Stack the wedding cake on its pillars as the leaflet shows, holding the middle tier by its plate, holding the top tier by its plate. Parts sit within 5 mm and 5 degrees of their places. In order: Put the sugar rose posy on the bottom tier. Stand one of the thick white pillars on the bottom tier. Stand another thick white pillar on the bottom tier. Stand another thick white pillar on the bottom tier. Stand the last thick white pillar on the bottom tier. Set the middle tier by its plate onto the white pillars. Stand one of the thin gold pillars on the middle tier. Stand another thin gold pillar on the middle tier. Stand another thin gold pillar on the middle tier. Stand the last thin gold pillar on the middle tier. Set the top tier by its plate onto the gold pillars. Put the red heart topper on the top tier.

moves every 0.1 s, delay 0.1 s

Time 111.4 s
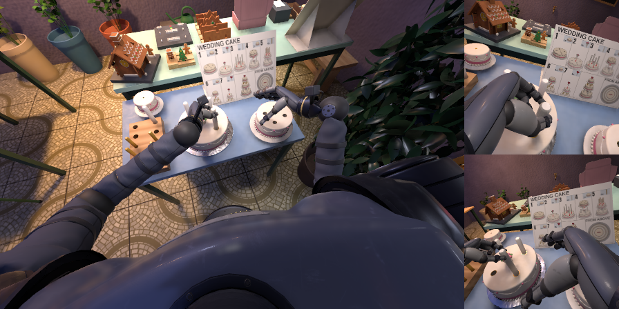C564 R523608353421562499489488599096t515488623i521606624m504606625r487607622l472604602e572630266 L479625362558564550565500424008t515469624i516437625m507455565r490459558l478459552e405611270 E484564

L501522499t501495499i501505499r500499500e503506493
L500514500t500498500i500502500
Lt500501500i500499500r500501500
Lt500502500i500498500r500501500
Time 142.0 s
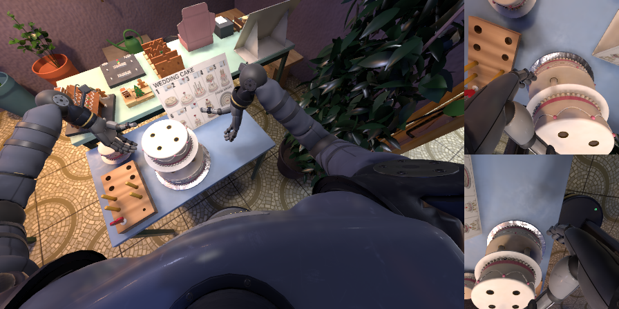C564 R484619344412547492548588495096t515472614i521621614m504622616r487622612l471618591e574610312 L404630337589547501546412509096t515527614i521379614m504378615r487378612l471382591e375587257 E484564

R552500515 L486479500
R548500514 L488482500
R539500511 L491486500
R527500507 L494491499
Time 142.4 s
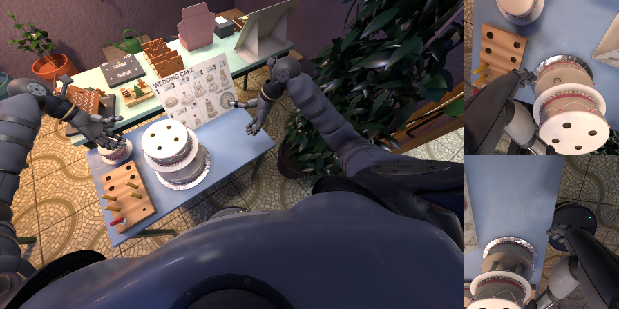C564 R506619350412547492548588495096t515472614i521621614m504622616r487622612l471618591e591605307 L398621337589546501546412509096t515527614i521379614m504378615r487378612l471382591e373583258 E484564

R513500503
R503500501
hold
hold
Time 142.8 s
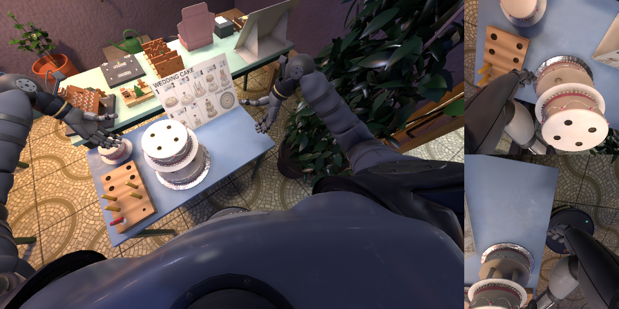C564 R514619352412547492548588495096t515472614i521621614m504622616r487622612l471618591e596603305 L396619336589547501546412509096t515527614i521379614m504378615r487378612l471382591e372582258 E484564

hold
Lt500498502i498503503m500513503r500505502l500500501
Lt501493505i497509506m500548498r500532506l501513509
Lt498488508i495512508m501566479r501571486l504550514
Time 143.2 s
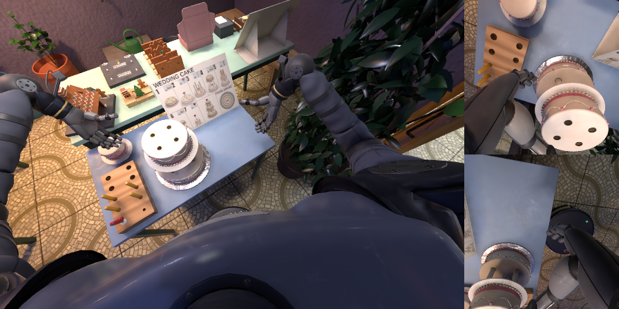C564 R514619352412547492548588495096t515472614i521621614m504622616r487622612l471618591e596603305 L396619337589546501546412509096t515527615i520380616m504387617r487382613l471382591e372582258 E484564

Lt498488506m502559460r502570462l507574490
Lt501491504m502530466r502543455l506562458
Li499503501m501510482r502513472l503528459
Li499503501m500502493r501503489l501504476
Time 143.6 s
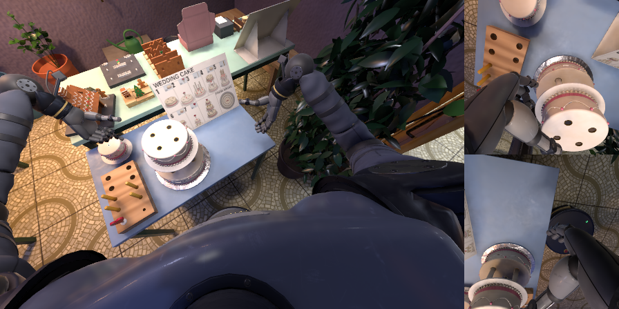C564 R514619352412547492548588495096t515472614i521621614m504622616r487622612l471618591e596603305 L396619336589546501546412509075t514513622i516391622m506455580r489458576l478461574e372582258 E484564

Lm500501495l501500495
Lr500500495l501499496 B499500502
Lr500500498l501500498 B493500512
Lr500500498 B483500529
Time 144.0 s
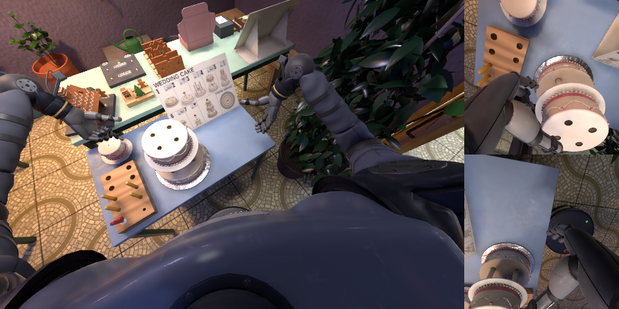C564 R514619352412547492548588495096t515472614i521621614m504622616r487622612l471618591e596603304 L396619336589546501546412509072t516512623i515394623m506456574r490460568l479461561e372582258 E484564

R499499497 L499499497r500500498l500500499 B473499548
R498497495 L498498494 B466498561
B464498566
B465498561
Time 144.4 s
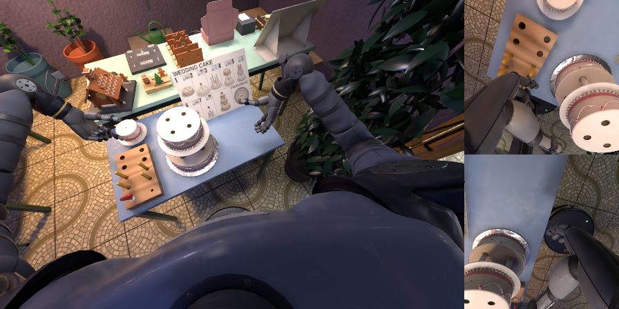C564 R513619352412547492548588495096t515472614i521621614m504622616r487622612l471618591e597603305 L396619336589547501546412509072t516512623i515394623m506456574r490460566l479461559e373582263 E484564

B471498551
B480499535
L502500503 B492499515
R502502503 L501501504
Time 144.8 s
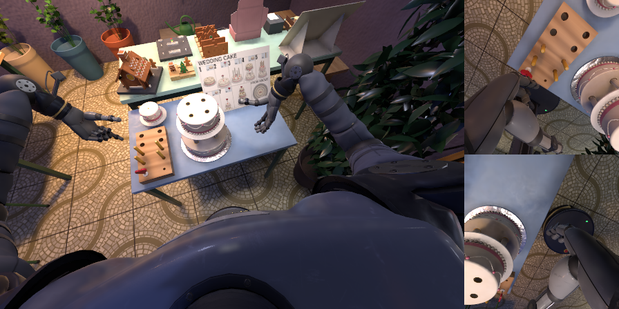C564 R513618353412547492548588496096t515472614i521621614m504622616r487622612l471618591e595604306 L396619337589546501546412509072t516512623i515394623m506456574r490460566l479461559e372582260 E484564

hold
R501501502
hold
hold
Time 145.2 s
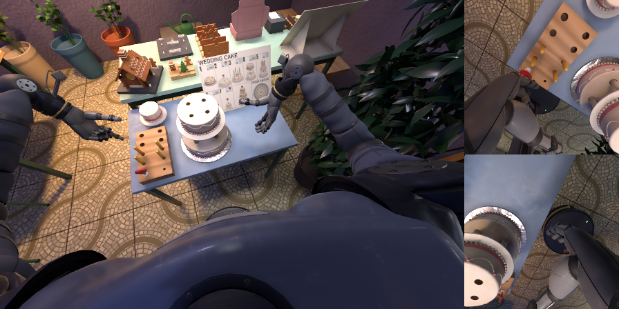C564 R514619352412547492548588495096t515472614i521621614m504622616r487622612l471618591e596603304 L396619336589546501546412509072t516512623i515394623m506456574r490460566l479461559e372582257 E484564

hold
hold
hold
hold
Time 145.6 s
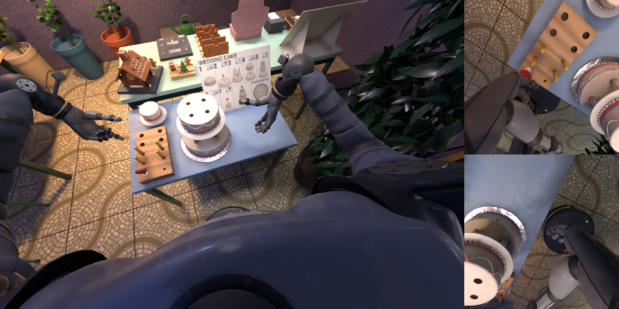C564 R514619352412547492548588495096t515472614i521621614m504622616r487622612l471618591e596603305 L396619336589546501546412509072t516512623i515394623m506456574r490460566l479461559e372582258 E484564

B500500500 E501499
E516493
E545481
E576467
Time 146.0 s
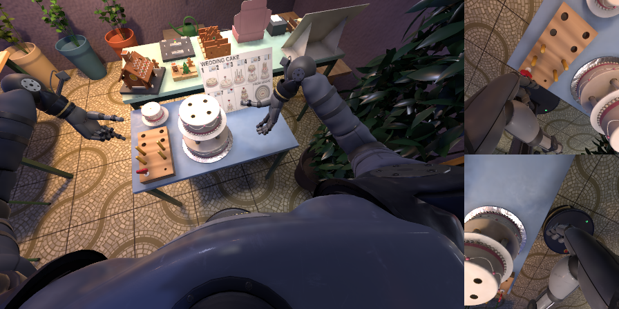C563 R517619352412547495548588494096t515472614i521621614m504622616r487622612l471618591e598604302 L399619340589546498546412507072t516512623i515394623m506456574r490460566l479461559e373582262 E486563

E595458
E594459
E572469
hold
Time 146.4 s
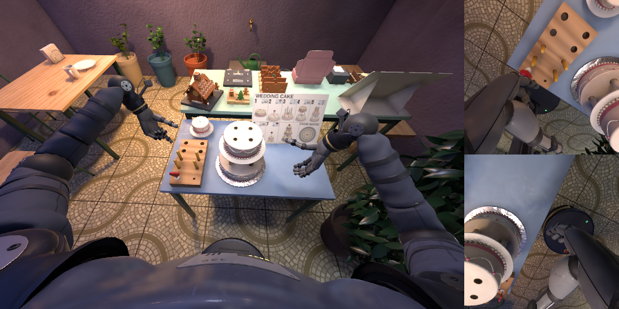C554 R557621335416547528542588477096t515472614i521621614m504622616r487622612l471618591e613605258 L443621367582546465546412490072t516512623i515394623m506456574r490460566l479461559e390584304 E507554

hold
hold
hold
hold
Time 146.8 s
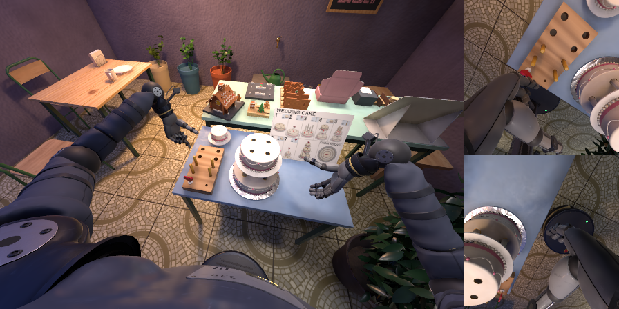C552 R566621328420547536540588473096t515472614i521621614m504622616r487622612l471618591e615606246 L456621371578546458545412485072t516512623i515394623m506456574r490460566l479461559e397584314 E513552

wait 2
L496508500505501500500t499487502i500513502
L491517500511503500500t499482502i500518502
L487523500515504500500i500516501
L486525500517503499500t500489500i500512500
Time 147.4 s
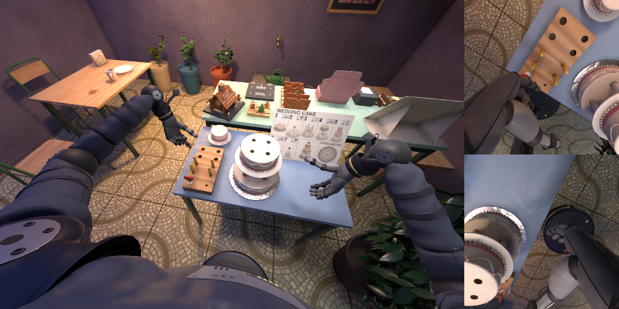C552 R566621328420547536540588473096t515472614i521621614m504622616r487622612l471618591e615606246 L454625371577550459544413478056t515502625i515406625m506456574r490460566l479461559e394585311 E513552

L486525500517503499500t500489500i500512500
L487524500518504500500t500487500i500512500
L487522501518504500500t500489500i500511500
L487521501518504500500t500492500i500505500
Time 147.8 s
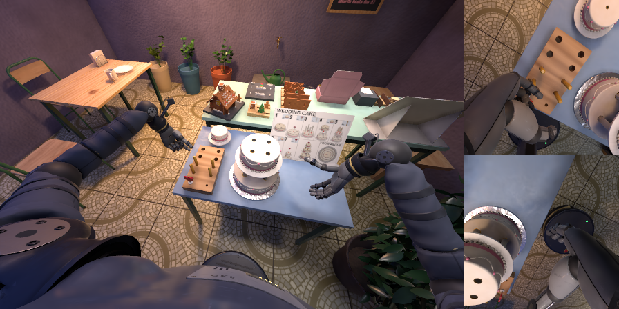C552 R566621328420547536540588473096t515472614i521621614m504622616r487622612l471618591e615606246 L449636372575558469542422454033t515487625i515422625m506456574r490460566l479461559e387587302 E513552

L487519500518504500500t500498500i500503500
L488517499518504499500t500501500i500501500
L488515499518504499500t501497499i501506499m500500499r500500499
L489514498518504500500t500499500i500501500m500500501r500499500
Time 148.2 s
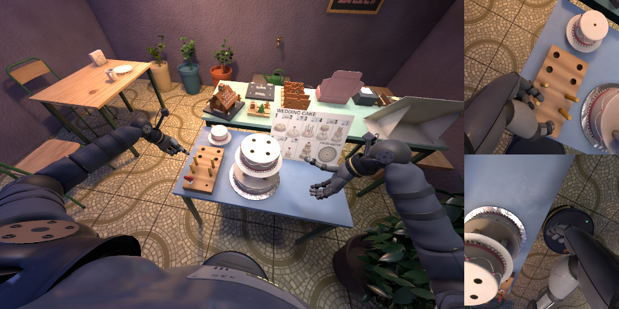C552 R566621328420547536540588473096t515472614i521621614m504622616r487622612l471618591e615606246 L443645372574565480537437432024t515480625i515427625m506456574r490460566l479461559e380588293 E513552

L489513498518503500500t500495499i500504499m500500499r500500499
L490512497518503499500t500499500i499498500m500500501r500500501
L490510496518504499500
L490508495518504500500
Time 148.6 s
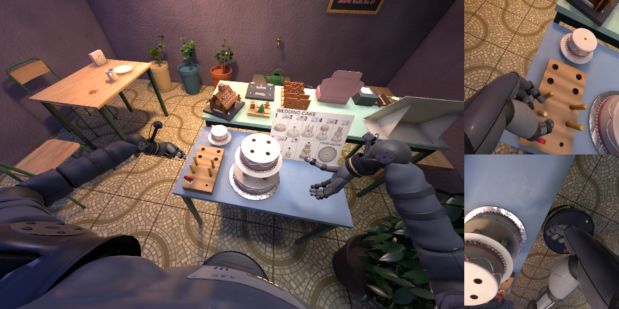C552 R566621328420547536540588473096t515472614i521621614m504622616r487622612l471618591e615606246 L438650372573568494533457416019t515477624i515430625m506456574r490460566l479461559e375586285 E513552

L491507494518504499500t500501500
L492506493518504499500
L493507493516503499500
L498507494514504499500e500508488
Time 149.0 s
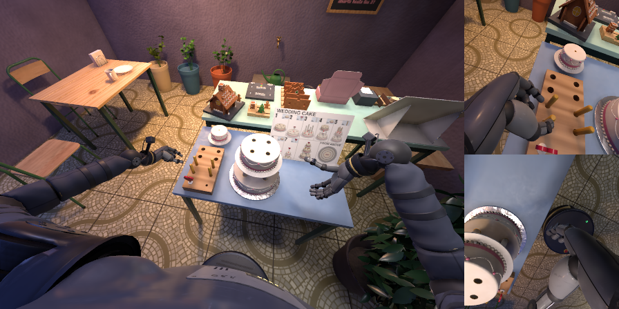C552 R566621328420547536540588473096t515472614i521621614m504622616r487622612l471618591e615606246 L435653370574567505527478406020t515478624i515428625m506456575r490460567l479461559e372584278 E513552

L498510495512503500500e507527478
L502516497509501500500e514538476
L505518497506501500500e517536482
L505511500e512521491
